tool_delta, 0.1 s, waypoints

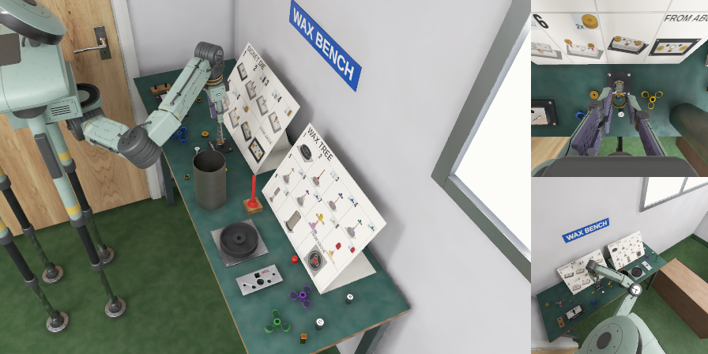R -111 1006 1229, 9 99 4, 41 -1 -91, 24. Base. Camera 1163, 4 73 68, 100 -5 0

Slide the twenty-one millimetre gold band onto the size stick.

R497500529501500500476 B500500500
